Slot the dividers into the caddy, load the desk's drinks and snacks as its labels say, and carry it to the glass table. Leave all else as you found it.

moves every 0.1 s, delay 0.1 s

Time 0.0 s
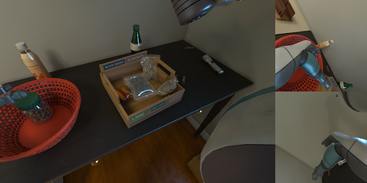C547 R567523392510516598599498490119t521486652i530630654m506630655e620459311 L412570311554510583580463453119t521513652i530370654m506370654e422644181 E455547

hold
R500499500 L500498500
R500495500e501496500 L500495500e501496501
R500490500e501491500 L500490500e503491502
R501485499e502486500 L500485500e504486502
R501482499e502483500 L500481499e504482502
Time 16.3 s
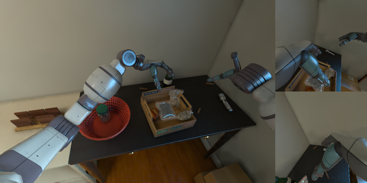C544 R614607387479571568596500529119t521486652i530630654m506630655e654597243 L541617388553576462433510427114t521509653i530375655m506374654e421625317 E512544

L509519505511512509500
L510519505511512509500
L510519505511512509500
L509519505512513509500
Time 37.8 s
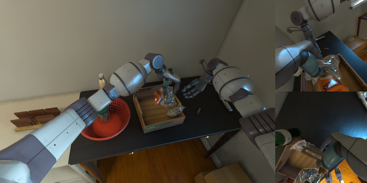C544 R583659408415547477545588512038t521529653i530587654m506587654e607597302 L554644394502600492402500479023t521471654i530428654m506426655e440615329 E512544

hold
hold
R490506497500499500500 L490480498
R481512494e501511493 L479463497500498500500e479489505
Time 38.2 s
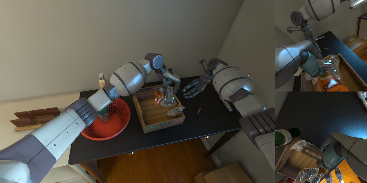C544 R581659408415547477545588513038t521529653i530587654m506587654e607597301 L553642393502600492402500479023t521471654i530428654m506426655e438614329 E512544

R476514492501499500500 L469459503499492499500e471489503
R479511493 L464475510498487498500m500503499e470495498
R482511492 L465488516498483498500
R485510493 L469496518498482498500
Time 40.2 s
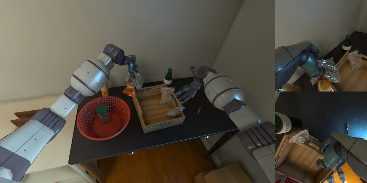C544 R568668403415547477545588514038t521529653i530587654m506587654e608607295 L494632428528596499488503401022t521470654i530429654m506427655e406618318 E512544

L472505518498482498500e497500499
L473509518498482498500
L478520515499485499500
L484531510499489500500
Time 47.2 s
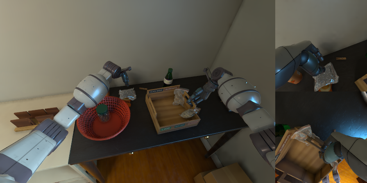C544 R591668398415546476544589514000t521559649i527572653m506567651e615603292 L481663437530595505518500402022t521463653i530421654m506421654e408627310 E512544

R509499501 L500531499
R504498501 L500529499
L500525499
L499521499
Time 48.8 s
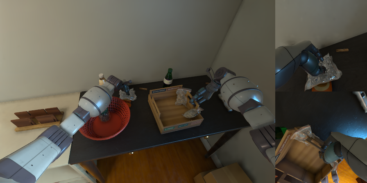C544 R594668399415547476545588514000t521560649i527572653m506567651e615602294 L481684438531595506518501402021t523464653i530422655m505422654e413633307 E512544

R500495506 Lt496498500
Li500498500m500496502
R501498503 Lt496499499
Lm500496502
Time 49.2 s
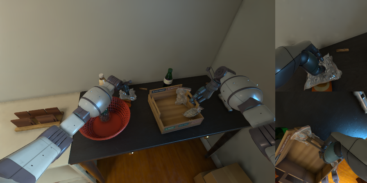C544 R594667400415547476545588514000t521559649i527572653m506567651e614602295 L481684438531595506518501402020t522462654i530422654m506422654e413633307 E512544

Lt496500499i500497500
R500501501500500500500 L500501501500500500500i500497501
Lm500496503
Lm500496502
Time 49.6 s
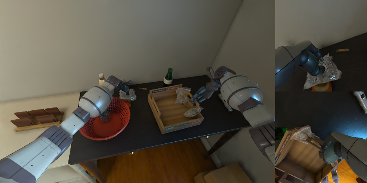C544 R594668399415546476544589513000t521560649i527572653m506567651e614602294 L481684437531595507518501402021t520462653i530420655m506421655e413633306 E512544

Rt505522489 Lt498501500
Lt499501500
hold
Lt500502501
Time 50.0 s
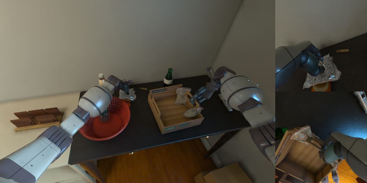C544 R594668399415546476544589513000t521560649i527572653m506567651e614602294 L481684437531595507518501402022t520462653i530420655m506420655e413633306 E512544

hold
Lt500502501i501500500
Lm500498501
hold
Lt500502500
Li499500500m500499500
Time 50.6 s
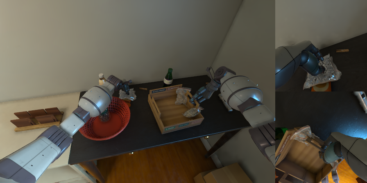C544 R594668399415546476544589513000t521560649i527572653m506567651e614602294 L481684437531595507518501402022t520463653i531420655m506420655e413633306 E512544

hold
Lt500502500
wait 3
Lt500501501m500499501
hold
hold
Li500499500
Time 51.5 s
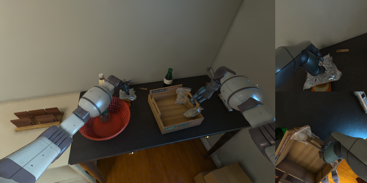C544 R594668399415546476544589513000t521560649i527572653m506567651e614602294 L481684438531595507518501402022t521464654i530421655m506421655e413633306 E512544

Lt501500500m500500501
L499494500t501504500i500496500m500496501
L500480499t500508499i500491499m500491500
L502464498t500513499i500487499m500488499
L505452495t500511499i500489500m500490499
L508447492t500510500i500491501m500491500
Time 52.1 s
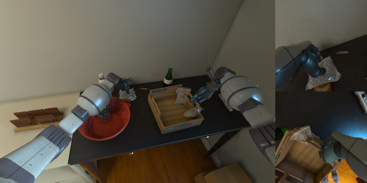C545 R594668399415546476544589513000t521560649i527572653m506567651e614601294 L482674436531595507518501402042t522473653i530410654m506410654e410631307 E512544

L511446490t500509500i500492501m500491500e494488509
L517448487499501499500t500510500i500491500m500490500e497489510
L524453483498501498500t500510500i500490500m500490500e501492509
L533465476497502496500t500508500i500492500m500493500
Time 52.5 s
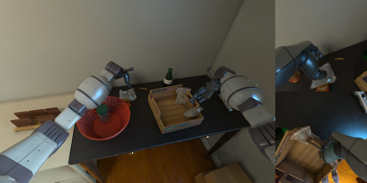C544 R594668399415546476544589513000t521560649i527572653m506567651e614601294 L487652432532595507518501402066t522485653i530399655m506399654e409627310 E512544

L540475473497503495500m500496500
L545486470497503494500
L547496469497503493500
L548501469497503492500
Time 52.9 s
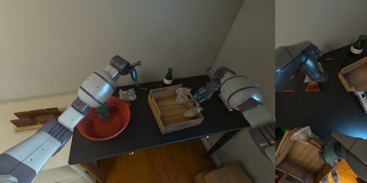C544 R594668399415546476544589513000t521560649i527572653m506567651e614602294 L504643421539592502514496401077t522491653i530393655m506393654e416631310 E512544

L547502470497503492500
L547502469497503492500e520513492
L547503469497503493500e521512492
L547503469497503493500e523512491
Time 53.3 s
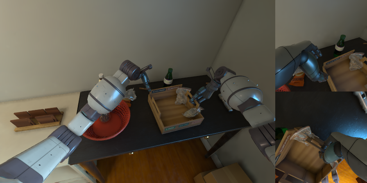C544 R594668399415546475544589513000t521560649i527572653m506567651e614602294 L524643408548587497510491401077t522491653i530393655m506393654e424637306 E512544

L548503469497503492500e525513490
L548503469497503492500e525513489
L547503470497503492500e526513489
L546504471497502493500e526512489
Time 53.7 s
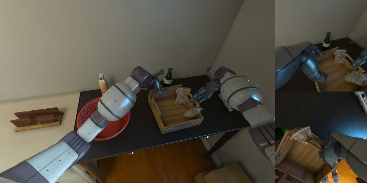C544 R594668399415546475544589513000t521560649i527572653m506567651e614602294 L544644395557582491504486401077t522491653i530393655m506393654e435642302 E512544

L546508473497502493500e523509491
L543514480498502494500e513501499
L537522489499502496500e507496505
L530529497e503493510
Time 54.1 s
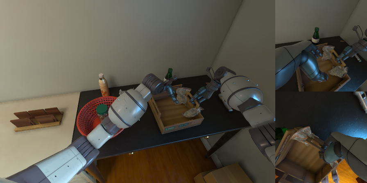C544 R594668399415546476544589513000t521560649i527572653m506567651e614601294 L563648385563576487500483402077t522491653i530393655m506393654e441643301 E512544

L525534503e507496507
L516527504e507499503
L507513502
L500502501
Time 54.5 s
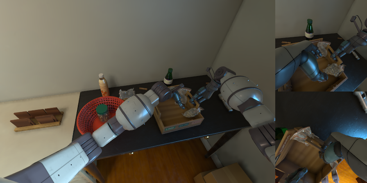C545 R594668399415546475544589513000t521560649i527572653m506567651e614602293 L572660385564576486499482402077t522491653i530393655m506393654e444642302 E512544

hold
hold
hold
R500499500
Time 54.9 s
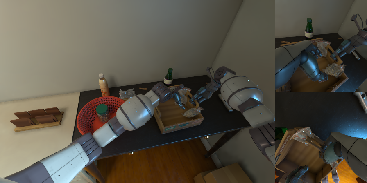C544 R594668399415546476544589513000t521560649i527572653m506567651e614602294 L572660386564575486499482402077t522491653i530393655m506393654e444642303 E512544

hold
hold
hold
hold
hold
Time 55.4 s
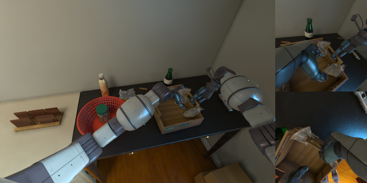C544 R594668399415546476544589513000t521560649i527572653m506567651e614602294 L572660386564576486499482402077t522491653i530393655m506393654e444642303 E512544

hold
hold
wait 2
L510512498
L521525496
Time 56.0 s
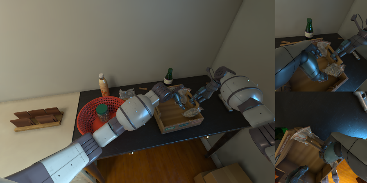C544 R594668399415546476544589513000t521560649i527572653m506567651e615602294 L574661386564575486499483402078t522491653i530393655m506393654e445642302 E512544

L528534494
L528532494
L524529495
L520526495
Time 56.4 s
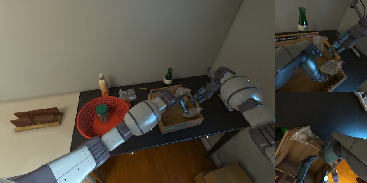C544 R594668399415546475544589513000t521560649i527572653m506567651e614602294 L584675384564576486499482402078t522491653i530393655m506393654e455644299 E512544

L516522496e514501496
L514519496e511500497
L511517498
L510516497
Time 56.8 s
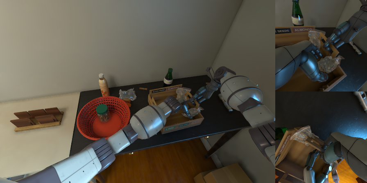C544 R594668399415546476544589513000t521560649i527572653m506567651e614602294 L591683383564576486499482402078t522491653i530393655m506393654e460645298 E512544

L507511497
hold
hold
hold
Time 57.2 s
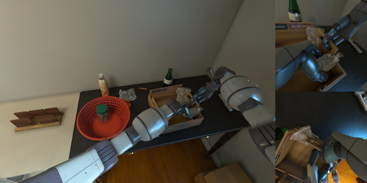C544 R594668399415546476544589513000t521560649i527572653m506567651e614602294 L593686382564575486499482402078t522491653i530393655m506393654e462645297 E512544

hold
hold
hold
hold
Lt500498500
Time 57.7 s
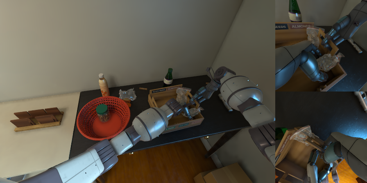C544 R594668399415546476544589513000t521560649i527572653m506567651e614602294 L592686382564576486499482402077t522491653i530393655m506393654e462645297 E512544

Lt500494500i500504500m500504500
Lt500493500i500505500m500505500
Lt500494500i500505500m500505500
Lt500495500i500505500m500505500
Li500505500m500505500
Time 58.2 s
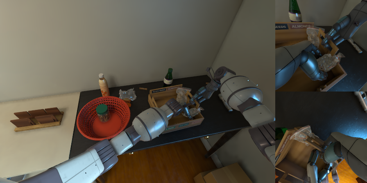C544 R594668399415546475544589513000t521560649i527572653m506567651e614602294 L592686382564576486499482402065t522484653i530398655m506398654e462645297 E512544

Lt500496500i500505500m500505500
Li500505500m500505500
Lt500496500i500505500m500505500
Lt500496500i500505500m500505500
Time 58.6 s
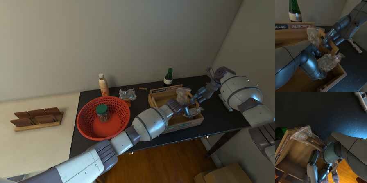C544 R594668399415546476544589513000t521560649i527572653m506567651e614602294 L592686382564576486499483402056t522481653i530403655m506405654e462645297 E512544

Li500505500m500505500
Lt500496500i500506500m500505500
Li500506500m500505500
Lt500496500i500506500m500505500
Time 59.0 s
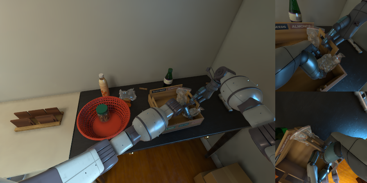C544 R594668399415546476544589513000t521560649i527572653m506567651e614602294 L592686382564576486499483402048t522478653i530407655m506411655e462645297 E512544

Lt500496500i500507500m500505500
Lt500496500i500507499m500506500
Lt500495500i500508499m500506500
Li500502499m500506499
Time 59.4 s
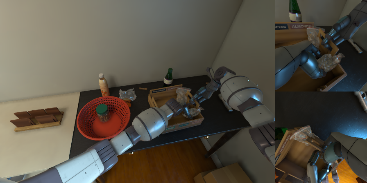C544 R594668399415546476544589513000t521560649i527572653m506567651e614602294 L592686382564576486499483402040t522475653i530411655m506416655e462645297 E512544

Lt500495500m500507499
Lt500495500m500507499
Lt500494500i500501500
Lt499494500m500501499
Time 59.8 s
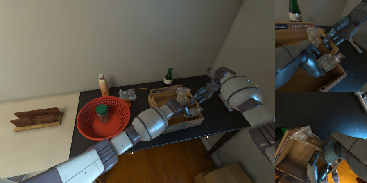C544 R594668399415546476544589513000t521560649i527572653m506567651e614602294 L592686382564576486499482402036t522472654i530411655m506420656e462645297 E512544

Lt499493500i500501500
Lt499493500
Lt500493499
Lt500496499i500502500m500503499
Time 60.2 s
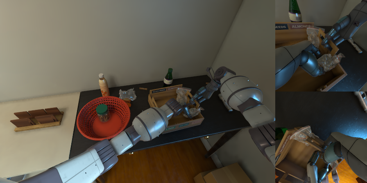C544 R594668399415546476544589513000t521560649i527572653m506567651e614602294 L592686382564575486499482402032t521467654i530410655m505418655e462645297 E512544

Lt501491497i500506499m500506498
Lt501486496i500510498m501507497
Lt501484496i500511498m501508498
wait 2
Lm500508497
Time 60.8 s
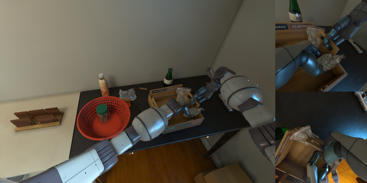C544 R594668399415546476544589513000t521560649i527572653m506567651e614602294 L592686382564575486499482402024t522462653i530415654m506419656e462645297 E512544

Lt500488497
Li500507499
hold
Li500507498m501509497
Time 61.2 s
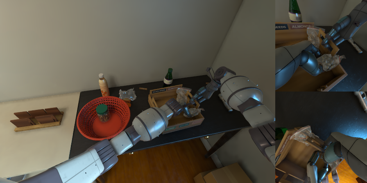C544 R594668399415546476544589513000t521560649i527572653m506567651e614602294 L592686382564575486499482402022t523460652i530416654m505419656e462645297 E512544

Lt500489497
Li500507498
hold
hold
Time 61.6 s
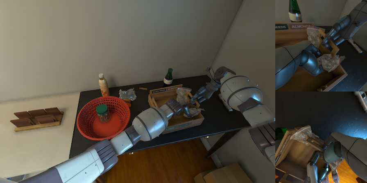C544 R594668399415546476544589513000t521560649i527572653m506567651e614602294 L592686382564576486499482402021t523460652i530416654m506419656e462645297 E512544

hold
hold
hold
hold
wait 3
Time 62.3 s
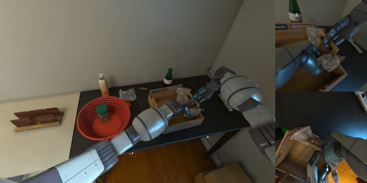C544 R594668399415546476544589513000t521560649i527572653m506567651e614602294 L592686382564576486499482402020t523459652i530416654m506420655e462645297 E512544

L500495498
L501488497
L502482496
L502478496
L502477496
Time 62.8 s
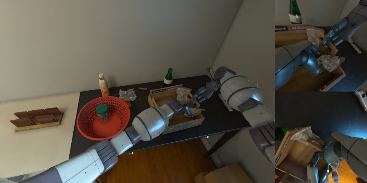C544 R594667399415546476544589514000t521560649i527572653m506567651e614602294 L593682381564576486499482402019t523458652i529416654m506420656e462645297 E512544

L502477497500500499500t500490497
Rt504522489i502479492 L503478497e499497505
Rt505522489 L502475497
Rm500496499 L501476497
